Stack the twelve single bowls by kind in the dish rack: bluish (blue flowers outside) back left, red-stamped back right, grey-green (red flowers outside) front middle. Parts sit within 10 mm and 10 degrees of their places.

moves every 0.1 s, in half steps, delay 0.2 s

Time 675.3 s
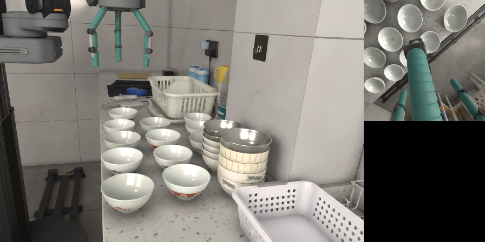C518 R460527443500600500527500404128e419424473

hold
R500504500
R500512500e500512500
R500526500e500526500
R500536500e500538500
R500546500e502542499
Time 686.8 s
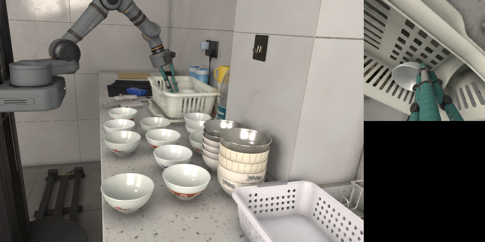C518 R491577604537593503408538492021e422477574

R467424496
R474434489
R489454466499496503500
R504470438499494503500
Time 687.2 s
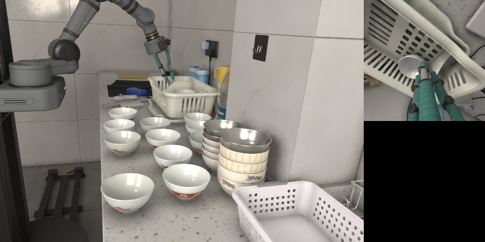C518 R485561603538592504408538492031e413470570

R514484412501490502500
R518490398500488500500
R520496391498488501500
R518498392498488501500
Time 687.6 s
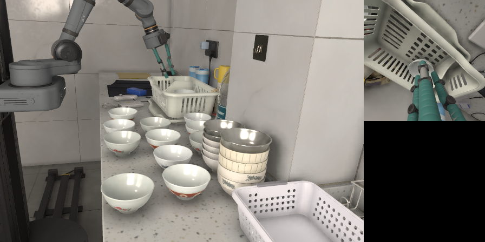C518 R486555591537593505408538487032e410465560

R518498390501488502500
R518498390501488502500
R518498392498486501500
R519498393498484501500
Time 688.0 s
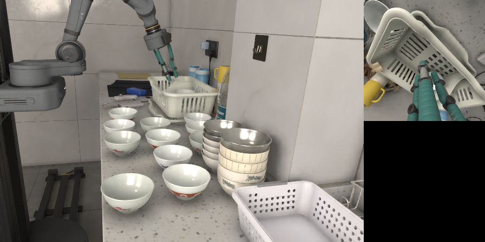C518 R490554565537593509410538478032e410462546

R518500392500486500500
R518504390500486500500
R520506389500484500500
R519512393500484500500
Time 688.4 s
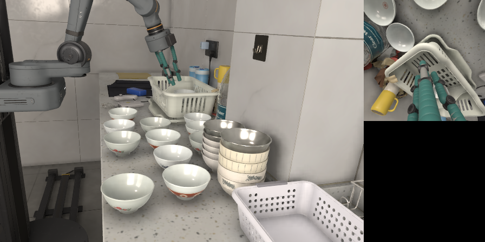C518 R494554541536593513413538469032e413461533

R519516393500486500500
R519522393498486501500
R517526394498486501500
R519528395500486500500
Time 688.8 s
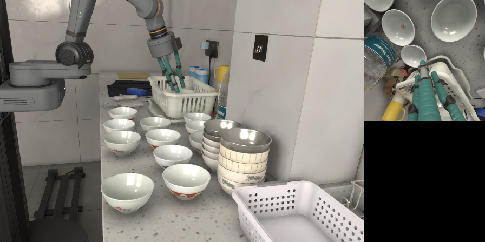C518 R498557518534593517417538459032e420461518

R519530395500486500500
R519532395500486500500
R518532396499486498500
R518532396499488498500
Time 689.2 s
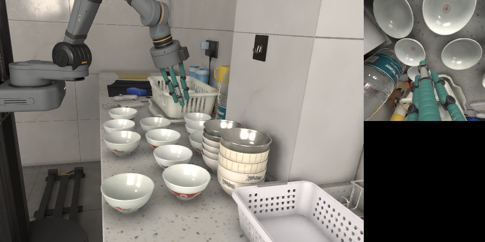C518 R502563496531593520422537450032e430465502

R518528396499488498500
R518528396499488498500
R517526402499490498500
R517524413499492498500
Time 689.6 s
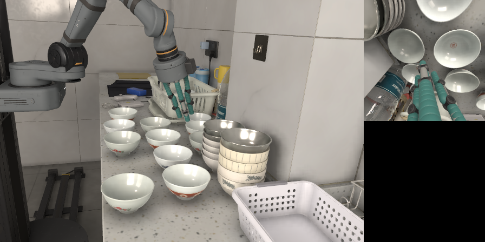C518 R506570473529593523427537443032e438472484

R515524441499494498500
R511524467
R507516489
hold
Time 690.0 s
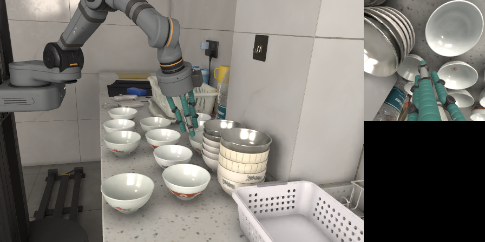C518 R509575457528593526431538438032e444482470

R500500500500500500500
hold
hold
R505516503
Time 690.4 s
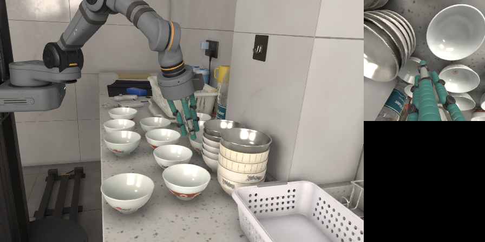C518 R510577456528593525431538438032e445484468

R508530506
R511538507
R509534508500500500468
R507528508
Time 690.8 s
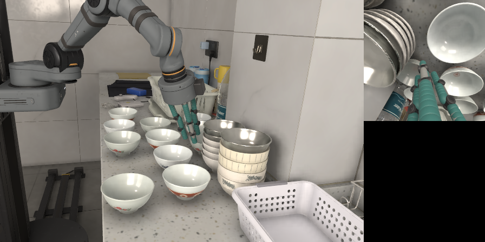C518 R511581457528593526431538438032e446485468

R506518505
hold
hold
R500500500
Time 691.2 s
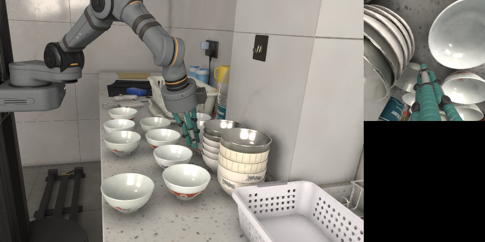C518 R512586458528593526431538438011e449488468

hold
R500498500
R499486503
R495468506
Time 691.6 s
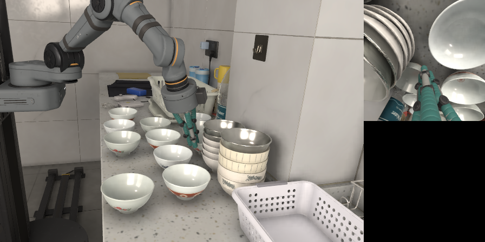C518 R512586458528593525431538438007e449488468

R493448513499498498500
R492432521500496500500
R490420541500490500500
R486416561500484500500
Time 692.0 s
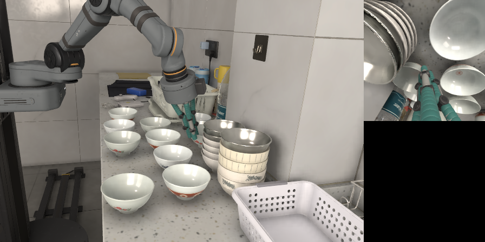C518 R511579460528593525432538437007e447485470

R483426581500480500500
R484438595503476501500
R484446603503474501500
R484452603503474501500
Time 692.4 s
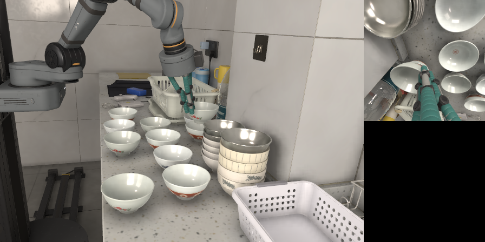C518 R509562474525593527440537430007e441475479

R483454606501472502500
R484456608501470502500
R484460608502470499500
R482466608502470499500
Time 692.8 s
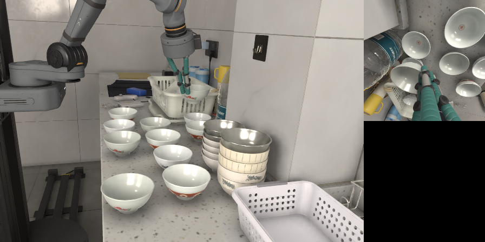C518 R505553493519593531452537420007e437470490

R480474611502470499500
R483480612503470501500
R483488612503470501500
R482494610502472499500
